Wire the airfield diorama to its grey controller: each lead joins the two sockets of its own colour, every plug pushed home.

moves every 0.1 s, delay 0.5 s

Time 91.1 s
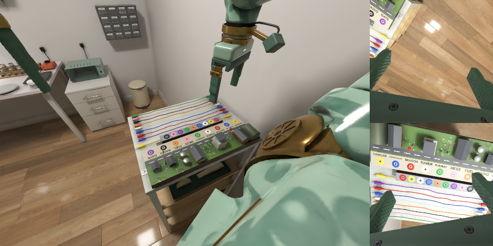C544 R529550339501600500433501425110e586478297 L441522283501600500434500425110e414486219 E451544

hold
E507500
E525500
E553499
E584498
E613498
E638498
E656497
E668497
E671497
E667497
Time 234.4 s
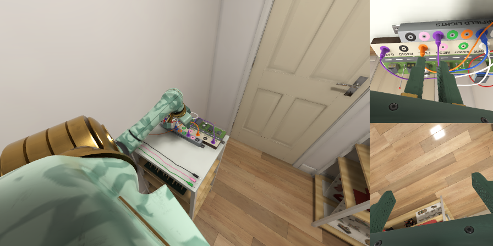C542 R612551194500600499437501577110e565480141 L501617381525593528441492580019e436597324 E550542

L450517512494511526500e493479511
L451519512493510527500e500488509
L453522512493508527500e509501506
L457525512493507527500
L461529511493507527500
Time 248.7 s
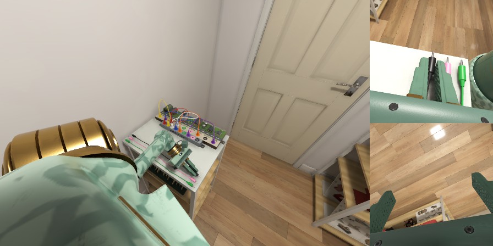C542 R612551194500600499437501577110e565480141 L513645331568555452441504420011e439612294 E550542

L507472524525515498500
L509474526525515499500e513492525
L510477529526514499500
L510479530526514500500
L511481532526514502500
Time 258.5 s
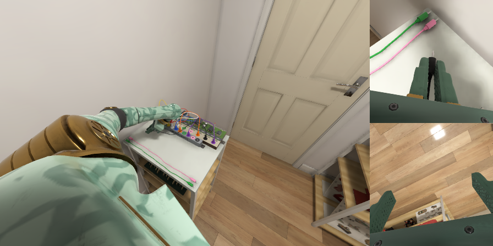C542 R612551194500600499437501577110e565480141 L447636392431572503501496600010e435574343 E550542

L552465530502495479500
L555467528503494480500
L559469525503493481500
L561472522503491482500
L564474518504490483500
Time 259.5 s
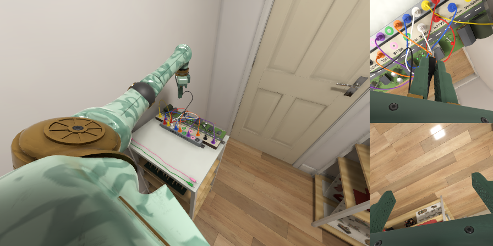C542 R612551194500600499437501577110e565480141 L497595420497600506480494598010e466557354 E550542

L528517466505486489500
L506525461504487490500
L489531457504487490500
L479536456505486490500
L473541456506484490500
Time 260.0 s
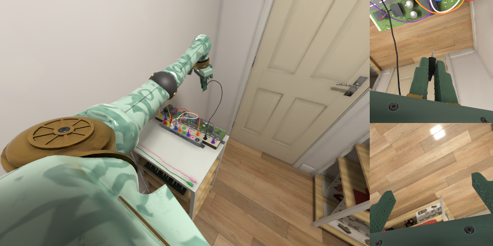C542 R612551194500600499437501577110e565480141 L530586421521597515458496590010e482551353 E550542

L471544457507484490500
L473545460507485491500
L476548464507487492500e457525467
L479548470506490495500
L485545478503495497500
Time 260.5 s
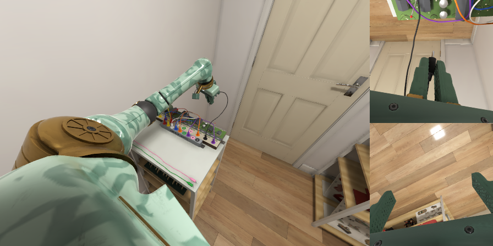C542 R612551194500600499437501577110e565480141 L534598402533589531436497577010e459575348 E550542

L490539486
L494531492
L497521496
L499511498
hold
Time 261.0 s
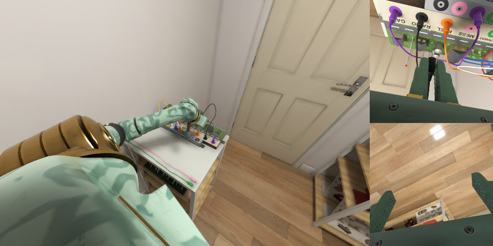C542 R611551194500600499437501577110e565480141 L521621383536579549419500558010e433588333 E550542

L500499500
hold
hold
L501501500
L501503500
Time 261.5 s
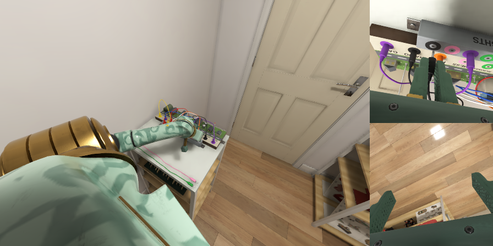C542 R612551194500600499437501577110e565480141 L518635379536579550418501557010e430592326 E550542

L501504500
L500505500
L500506499
L500506499
L500504499
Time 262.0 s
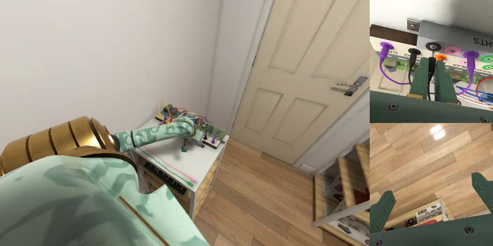C542 R612551194500600499437501577110e565480141 L518636379536579550418501558010e430592326 E550542

hold
hold
hold
L500505500
L499509499
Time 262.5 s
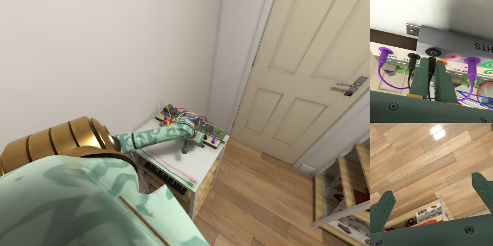C542 R612551194500600499437501577110e565480141 L518638379536578551418501557010e431593326 E550542

L499513499
L499516499
L499515499
L499511498
L499505499
L500499499497500502510
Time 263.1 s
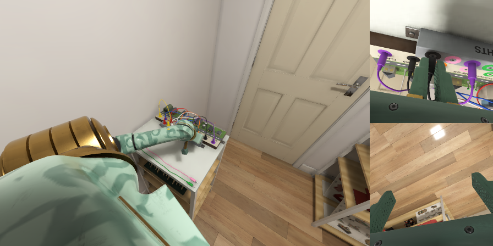C542 R612551194500600499437501577110e565480141 L518640379536578551418500557010e431594325 E550542

L500497499498500502508
hold
L500498500
hold
hold
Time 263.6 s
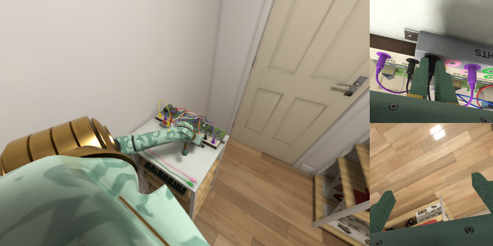C542 R611551194500600499437501577110e565480141 L518641379537578551418501557010e431595324 E550542

hold
hold
L494487492
L488476485
L480468481497504504500
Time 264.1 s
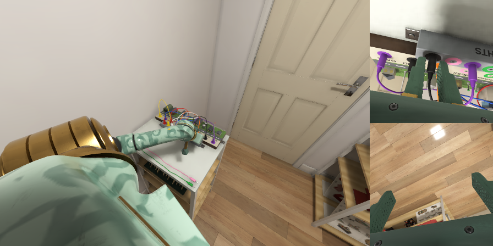C542 R612551194500600499437501577110e565480141 L519640379535579551418500557018e432594325 E550542

L474468481493509508500
L467475486489515513500
L462485492487519516500
L458492498487521517500
L457496502488521517500
L456499504489522517500e492458510
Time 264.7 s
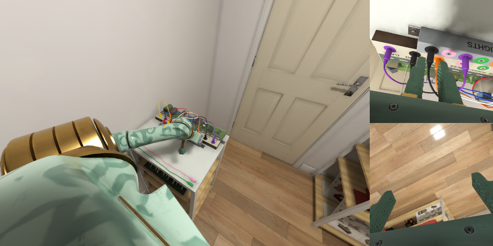C542 R612551194500600499437501577110e565480141 L514632374535580549419499559018e426590326 E550542

L456501505491523517500e495472505
L455503505492523518500e496482502
L454504506494523519500
L454504506496523519500
L454505506498523520500
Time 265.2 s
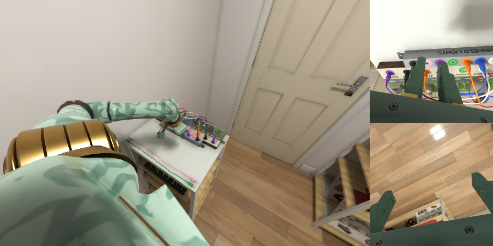C542 R612551194500600499437501577110e565480141 L495625370523595522443494582018e414562336 E550542

L454506506500522521500
L454507507502521522500
L455508507504520523500
L456508508505519523500
L458510508506517524500
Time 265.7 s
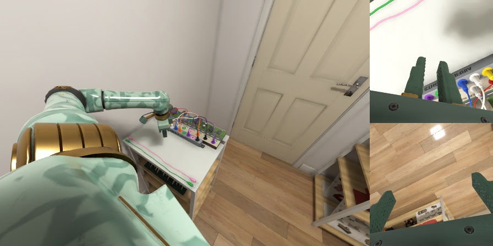C542 R612551194500600499437501577110e565480141 L473627374498600507482493598018e412553337 E550542

L459512507507516525500e505496505
L461514508508515526500e503515499
L464516508508514526500e499535489
L469520507507512525500
L475522507507511524500
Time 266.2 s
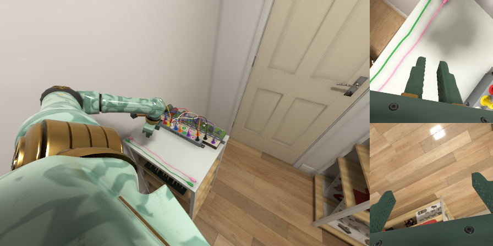C542 R612551194500600499437501577110e565480141 L450631378465592518522489597018e410553336 E550542

L483522506505508519500
L490518504504505513500
L495511502502503507500
hold
L500500500500500500500
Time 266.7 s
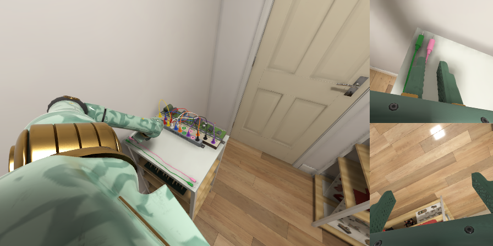C542 R612551194500600499437501577110e565480141 L431639382436565541549494587018e411563334 E550542

hold
L499500501
L495501505
L490502510500501500500
L488504512
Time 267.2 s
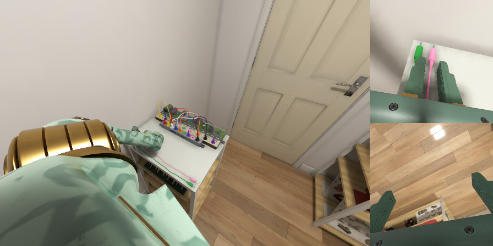C542 R612551194500600499437501577110e565480141 L425646384428548550557500582018e414576329 E550542

L488506510
L491507507
L494507503
L498506501
L499505500
